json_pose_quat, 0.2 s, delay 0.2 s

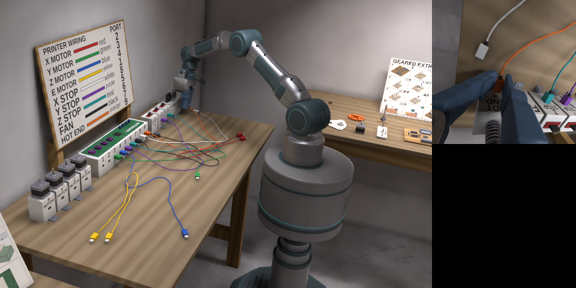R 650 -309 882, 0 20 -98, -1 98 20, 15. Base. Camera -139 1629 1701, 27 -86 -43, -94 -34 7
{"arm": {"position": [0.650, -0.309, 0.882], "rotation": [0.001, -0.005, 0.995, 0.101], "gripper": 0.015}, "base": [0.000, 0.000, 0.000]}

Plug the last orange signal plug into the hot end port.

{"arm": {"position": [0.667, -0.309, 0.882], "rotation": [0.001, -0.008, 0.995, 0.102], "gripper": 0.008}}
